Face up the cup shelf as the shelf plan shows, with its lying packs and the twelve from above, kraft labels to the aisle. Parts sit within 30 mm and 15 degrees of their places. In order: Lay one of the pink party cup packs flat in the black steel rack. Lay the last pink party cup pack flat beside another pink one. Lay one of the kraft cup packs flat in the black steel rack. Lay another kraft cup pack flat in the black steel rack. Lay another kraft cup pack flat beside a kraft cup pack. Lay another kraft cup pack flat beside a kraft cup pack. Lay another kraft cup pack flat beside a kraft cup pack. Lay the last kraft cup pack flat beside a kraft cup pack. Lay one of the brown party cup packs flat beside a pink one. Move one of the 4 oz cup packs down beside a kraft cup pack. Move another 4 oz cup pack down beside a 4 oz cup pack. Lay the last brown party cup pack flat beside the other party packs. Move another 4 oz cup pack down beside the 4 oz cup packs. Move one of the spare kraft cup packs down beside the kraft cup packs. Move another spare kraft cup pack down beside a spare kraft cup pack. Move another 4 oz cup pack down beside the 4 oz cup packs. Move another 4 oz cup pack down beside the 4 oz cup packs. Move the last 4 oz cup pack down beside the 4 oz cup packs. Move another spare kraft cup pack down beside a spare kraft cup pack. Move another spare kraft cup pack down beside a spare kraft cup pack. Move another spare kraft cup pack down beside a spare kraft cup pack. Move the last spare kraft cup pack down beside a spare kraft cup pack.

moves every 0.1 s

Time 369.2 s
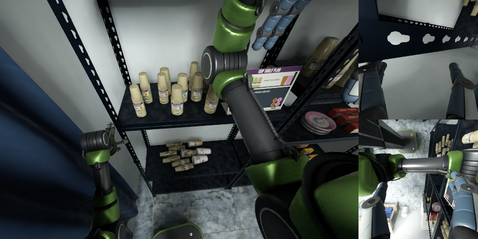C547 R543518299500600500477500597126t500425646i512574647m488574647e532542345 L415650359481554582512584447126t500575645i512426647m488426647e440655254 E487547

R500500498t500501500i500499500m500499500 L500499499
R501502499498500499500t500509500i500491500m500491500 L501497495
R501505500495499498500t500512500i500488500m500488500 L502496492501500500500
R501505500495499498500t500511500i500489500m500489500 L502496492
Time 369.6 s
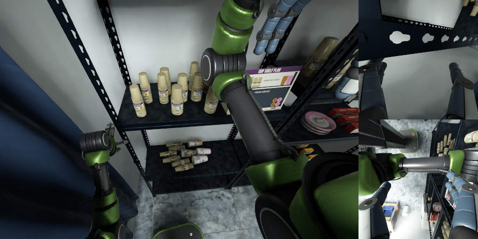C548 R539520298501600497478504597112t500435646i512564647m488564647e528545344 L412650358482554582512584447126t500575645i512426647m488426647e435656253 E487547

R501503499496499498500t500510499i500490499m500490499
Rt500511500i500489500m500489500
Rt500511500i500489500m500489500
Rt500512500i500488500m500488500
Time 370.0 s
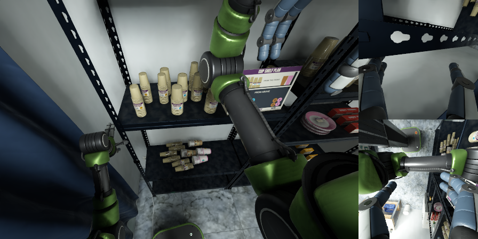C547 R543520299503600494476506597087t500447646i512551647m488551647e531546345 L416649357481554582512584448126t500575645i512426647m488426647e440655252 E487547

Rt500511500i500489500m500489500
Rt500511500i500490500m500490500
R500500499t500508500
R500500498t500503500i500497500m500497500 L501499498
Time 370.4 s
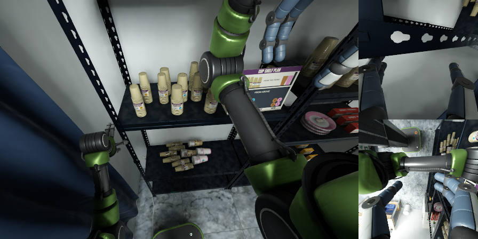C548 R539521298503600494477506597065t500459646i512541647m488541647e527547345 L412650358482553583512584448126t500575645i512426647m488426647e435656252 E487547

Rt500508499i500493499m500493499
R501500497t500518497i500485498m500485498
Rt500499500i500499500m500499500 L500499498
Rt500494501
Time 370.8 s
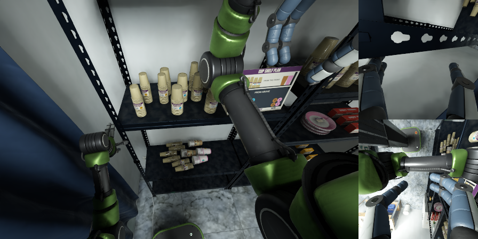C547 R543520299503600494476506597049t500467645i512533646m488533646e531546345 L416649357481553582512585448126t500575645i512426647m488426647e440655252 E487547

Rt500490501i500508501m500508501
R500499498i500504500m500504500
R501500498499500500500 L500500497
R503504495496498498500 L501503491500499501500
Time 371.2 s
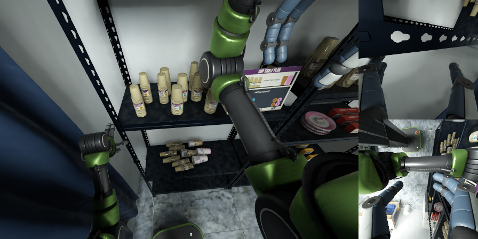C548 R539521298503600493477507597062t500460645i512539647m488539647e527547345 L412650357482553583512585448126t500575645i512426647m488426647e435656252 E487547

R506508492491495495500 L501506484500498501500
R508513492487492492500 L502509479500497501500
R510517494485490490500 L502510477500497501500
R510522499484488489500 L502511475500497501500
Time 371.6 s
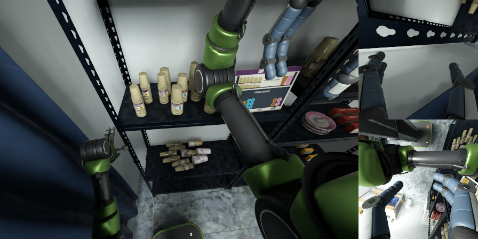C548 R542526296513597480470523592062t500460645i512539647m488539647e524556345 L412653351479553582512585448126t500575645i512426647m488426647e437658246 E487547

R510525504484487489500 L502510473501497501500t500495500i500505500m500505500
R511527508484485489500 L503510472501496501500t500488500i500512500m500512500
R511529510485485489500 L503510471t500488500i500512500m500512500
R512530511486484489500 L504510470500497502500t500489500i500511500m500511500
